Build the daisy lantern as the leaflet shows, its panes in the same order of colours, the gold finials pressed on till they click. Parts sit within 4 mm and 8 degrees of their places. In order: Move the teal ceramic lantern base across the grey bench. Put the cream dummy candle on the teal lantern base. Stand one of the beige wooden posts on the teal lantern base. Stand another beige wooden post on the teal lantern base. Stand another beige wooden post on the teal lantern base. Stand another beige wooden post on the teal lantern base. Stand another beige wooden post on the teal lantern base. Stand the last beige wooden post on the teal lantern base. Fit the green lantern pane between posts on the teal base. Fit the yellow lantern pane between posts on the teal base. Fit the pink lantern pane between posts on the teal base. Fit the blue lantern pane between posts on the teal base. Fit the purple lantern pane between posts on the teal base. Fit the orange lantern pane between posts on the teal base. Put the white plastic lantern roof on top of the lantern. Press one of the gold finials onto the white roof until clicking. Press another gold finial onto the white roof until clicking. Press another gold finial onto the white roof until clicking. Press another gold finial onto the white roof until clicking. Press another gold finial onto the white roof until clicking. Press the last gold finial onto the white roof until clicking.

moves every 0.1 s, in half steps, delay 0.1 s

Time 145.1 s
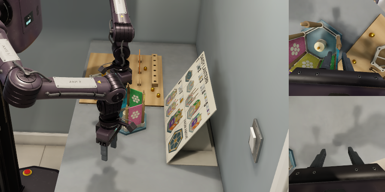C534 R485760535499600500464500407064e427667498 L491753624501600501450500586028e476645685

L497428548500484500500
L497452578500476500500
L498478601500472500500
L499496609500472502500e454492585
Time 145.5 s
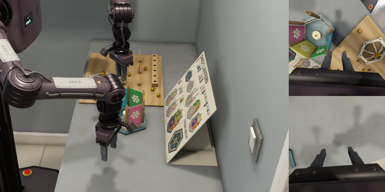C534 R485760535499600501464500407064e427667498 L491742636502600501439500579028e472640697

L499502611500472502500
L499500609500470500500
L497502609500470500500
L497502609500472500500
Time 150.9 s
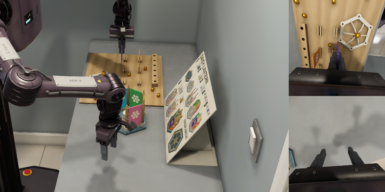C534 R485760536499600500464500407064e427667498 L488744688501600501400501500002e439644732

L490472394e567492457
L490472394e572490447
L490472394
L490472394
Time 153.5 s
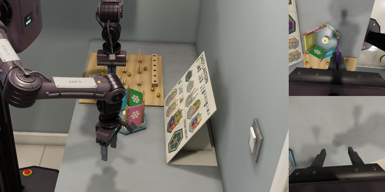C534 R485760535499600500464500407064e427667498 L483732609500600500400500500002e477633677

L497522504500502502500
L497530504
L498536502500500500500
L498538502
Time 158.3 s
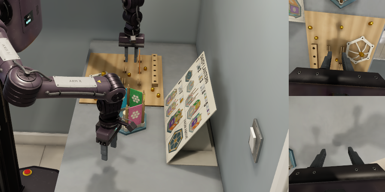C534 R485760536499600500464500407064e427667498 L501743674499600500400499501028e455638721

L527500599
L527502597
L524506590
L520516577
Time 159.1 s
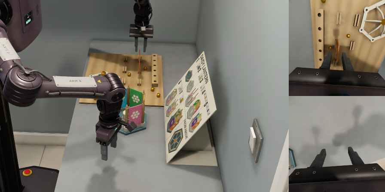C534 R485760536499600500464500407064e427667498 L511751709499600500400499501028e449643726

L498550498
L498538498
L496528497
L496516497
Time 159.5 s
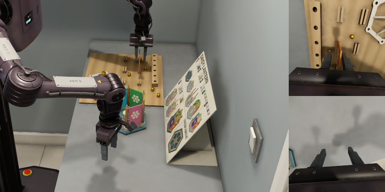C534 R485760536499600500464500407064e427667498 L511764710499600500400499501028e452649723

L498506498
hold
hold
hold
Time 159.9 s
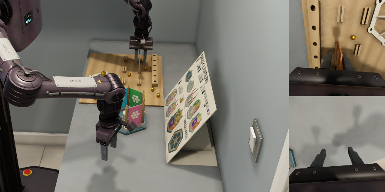C534 R485760536499600500464500407064e427667498 L511766710499600500400499501028e453650722

hold
L496496497
L497496495
hold
hold
L496498497500500500472
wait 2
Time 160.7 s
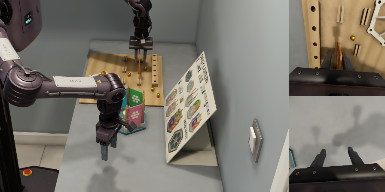C534 R485760536499600500464500407064e427667498 L511766709499600500400499501028e453650722

L498496500
hold
L498498500
hold
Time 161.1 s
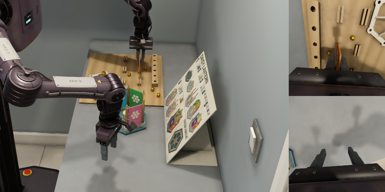C534 R485760536499600500464500407064e427667498 L511766709499600500400499501004e453650722

hold
hold
L496476497
L497444494
L492434471500494498500
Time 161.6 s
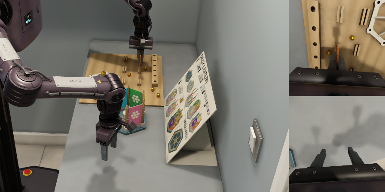C534 R485760536499600500464500407064e427667498 L511764709499600500400499501002e452649723

L486442440500486500500
L481452417500480500500e513484494
L481458401500474500500
L480462396500472502500
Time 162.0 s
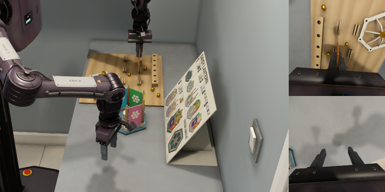C534 R485760536499600500464500407064e427667498 L508752698500600500400500491002e450645725

L480462396500470502500
L480460396500470500500
L478460396500472500500e537492465
L478462396500472500500e543490453
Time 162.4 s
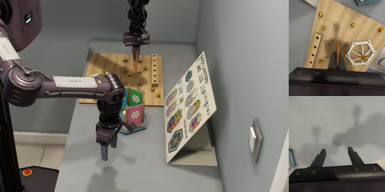C534 R485760536499600500464500407064e427667498 L505743675500600500405500470002e455643721

L478462398500470500500e543490451
Re504496503 L478460396500470500500e548486444
L480460396500470500500e547470434
L480466396498472500500e547462422
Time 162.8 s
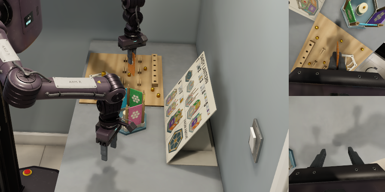C534 R485760535499600500464500407064e427667498 L500735653500600501414501450002e464641711

L478474398500472500500e541458419
L478482396500470500500e539470410
L478490394500470500500e535488408
L480494394498472500500e527488403
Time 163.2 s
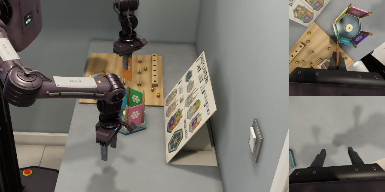C534 R485760535499600500464500407064e427667498 L496729630500600501427501432002e473633694

L480498396498472500500e521494404
L480498408500474500500e516510415
L483500421498478500500e510516427
L486504438498484500500e504512438
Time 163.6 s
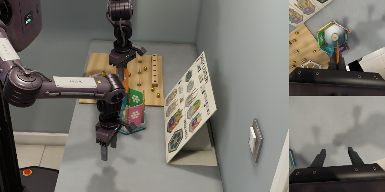C534 R485760535499600500464500407064e427666498 L492729607500600501442501418002e478632674

L490506454498490500500
L494508473
L495512489
L498510500
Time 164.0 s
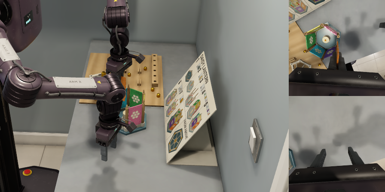C534 R485760535499600501464500407064e427666498 L490730596500600500450500414002e478634664

hold
L498498502
hold
hold
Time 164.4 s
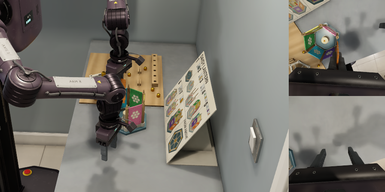C534 R485760535499600500464500407064e427666498 L490732595500600500449500414002e479635663

hold
hold
L499500506
L499500508
hold
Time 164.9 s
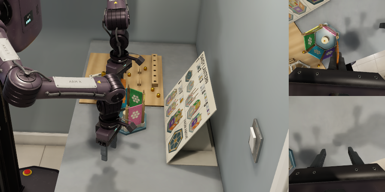C534 R485760535499600500464500407064e427666498 L490732595500600500449500414002e479635663

hold
hold
L498510502
L500522502
L500530502
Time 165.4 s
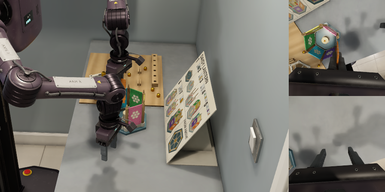C534 R485760535499600500464500407064e427666498 L490734596500600500449500414002e479636663

L500536502
L498538502
L498536502
L498544502
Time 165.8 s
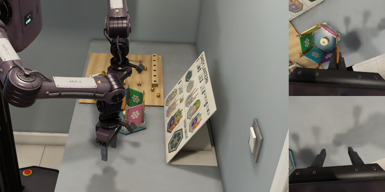C534 R485760535499600500464500407064e427666498 L490741595500600500449500414002e479640662

L497552504e500528484
L497558504e499528480
L500556502
L498548502
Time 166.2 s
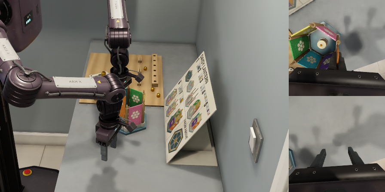C534 R485760535499600500464500407064e427666498 L490752595500600500449500414002e479646659

L497538504
L497528504
L498522502
L498516502
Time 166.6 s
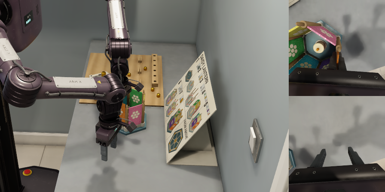C534 R485760535499600500464500407064e427666498 L490762595500600500449500414002e478652657

L497514504
L499510504
L500506502
L497504504
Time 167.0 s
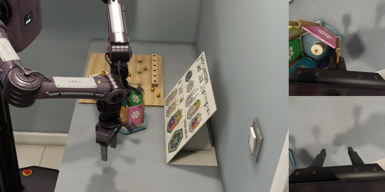C534 R485760535499600501464500407064e427666498 L490765595500600500449500414002e478654656

hold
hold
L500498502
hold
hold
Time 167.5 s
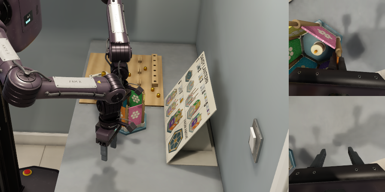C534 R485760535499600501464500407064e427667498 L490765595500600500449500414002e478654656

hold
L497498504500500500540
L497500504500500500540
L497500504500500500540
L498498502500500500540
L498498502500500500540
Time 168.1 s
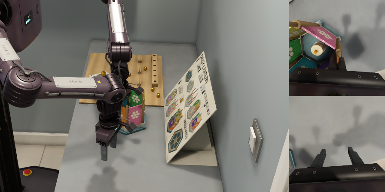C534 R485760535499600500464500407064e427666498 L490765595500600500449500414003e478654656

L498498502500500500534
hold
hold
hold
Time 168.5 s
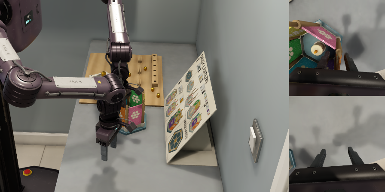C534 R485760535499600500464500407064e427666498 L490765595499600500449500414042e478654656

L497480506500498498500
L497452510500496498500
L496426516500492500500
L491412521500488500500e505450535
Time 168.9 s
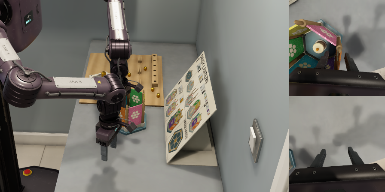C534 R485760535499600501464500407064e427666498 L490758596500600500451500413044e479649661

L487420539500486500500
L484440558500486500500
L479466578500486500500
L475488592502486502500
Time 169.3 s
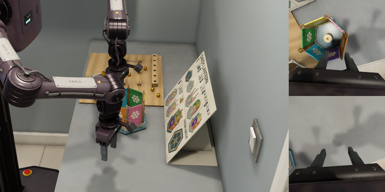C534 R485760535499600501464500407064e427666498 L488743606501600500461500408044e478641675

L473498597500486502500e482492586
L472502599500486500500e476492588
L472508599500486500500e470498585
L473514597500484500500
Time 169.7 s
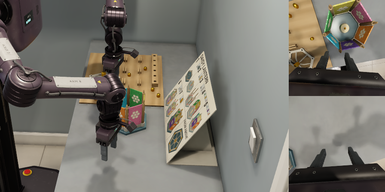C534 R485760535499600500464500407064e427666498 L483742625500600500470500405044e475640690

L473518597500484500500
L473524597502486500500
L473524597502486500500
L473524595500484500500e432520582
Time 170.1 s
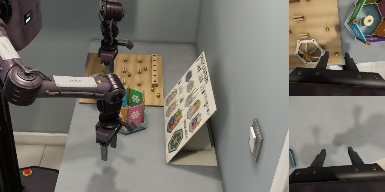C534 R485760535499600500464500407064e427666498 L477746646500600500481500402044e465642710

L473524593500484500500e425522578
L473524595500486500500e423512564
L476522586500488500500e428506551
L480520574500488500500e434510541
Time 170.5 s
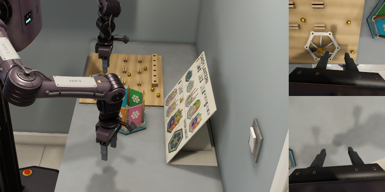C534 R485760536499600500464500407064e427666498 L472752667500600500492500400044e448645727

L484522558500490500500e448512527
L488524545502494500500
L492524529
L496524512
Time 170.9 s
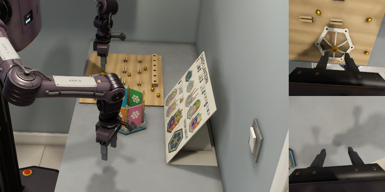C534 R485760536499600500464500407064e427666498 L468757681500600500499500400044e436647734

L495518503
hold
hold
hold
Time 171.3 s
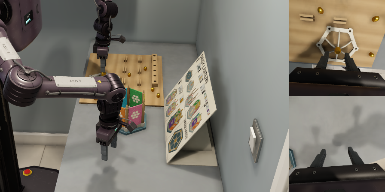C534 R485760536499600500464500407064e427666498 L468761682500600501499501400044e436648734

hold
hold
L499498496
hold
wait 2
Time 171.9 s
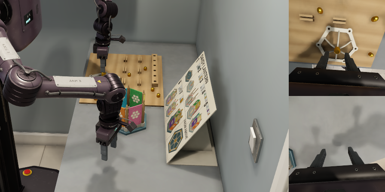C534 R485760536499600500464500407064e427666498 L468761682500600501499501400044e436648734

L498514498
L498530498
L500530500
L500524500498500498500
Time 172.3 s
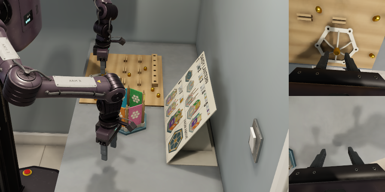C534 R485760536499600500464500407064e427666498 L468764682500600501499501400044e438649733

L498520500
L496514499
L498506498
hold
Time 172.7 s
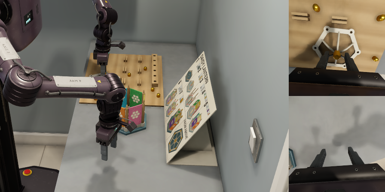C534 R485760536499600500464500407064e427666498 L468769682500600500499500400044e440651732

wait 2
L498500500500500500460
L498500500500500500460
L498498500500500500460
hold
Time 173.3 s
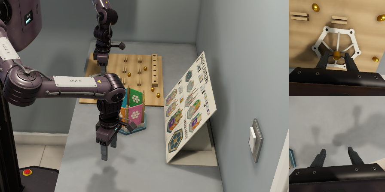C534 R485760536499600500464500407064e427666498 L468769682500600500499500400044e440651731

hold
L498498500500500500465
hold
hold
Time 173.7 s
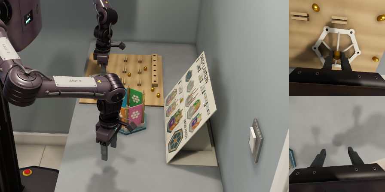C534 R485760536499600500464500407064e427666498 L468769682500600500499500400021e440651731

L498494498
L499470496
L502444488500502500500
L510432469500512500500
L519434448500524500500
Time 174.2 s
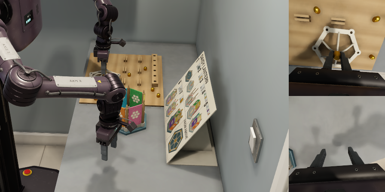C534 R485760536499600500464500407064e427666498 L468763680500600500499500400021e438649733

L527438435502530500500e557486469
L528442431502534500500e564484460
L528442431500534500500e561480456
L526442431500534500500
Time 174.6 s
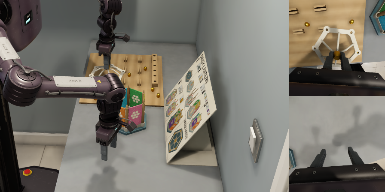C534 R485760536499600500464500407064e427667498 L474750668500600500477500403021e447646727

L526444431500536500500
L526446429500536500500
L530452425500534500500
L531460421500534500500e554476433
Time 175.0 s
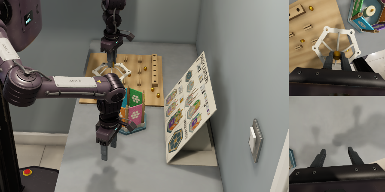C534 R485760536499600500464500407064e427667498 L481736650500600500449500414021e462640714

L533472420500534500500e553464421
L533482418500534500500e550470414
L534488416498534498500e542482413
L531494419498534498500e533492418
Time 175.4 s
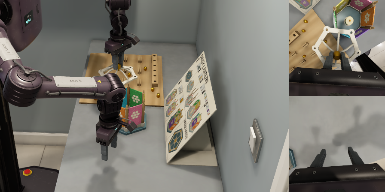C534 R485760535499600500464500407064e427666498 L488731634500600501431500428021e470635700

L528494429498530500500
L524494441500524500500
L518500456500516500500
L513506467498508500500
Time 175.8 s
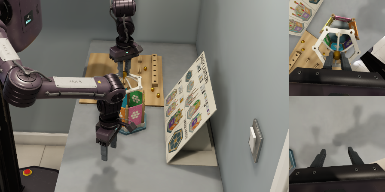C534 R485760535499600500464500407064e427666498 L495730617500600500416500446021e477634682

L504510482498504500500
L501510494
L500506500500500498500
hold
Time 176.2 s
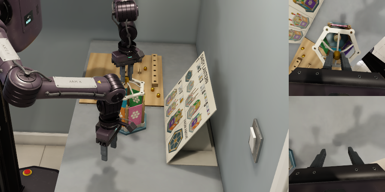C534 R485760535499600500464500407064e427666498 L497732613500600500414500449021e477635679

hold
hold
hold
L499498504
L499498506
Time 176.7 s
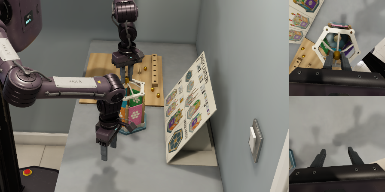C534 R485760535499600500464500407064e427666498 L497732613500600500414500449021e477635679

hold
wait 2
L498500500
L501502496
L501504494
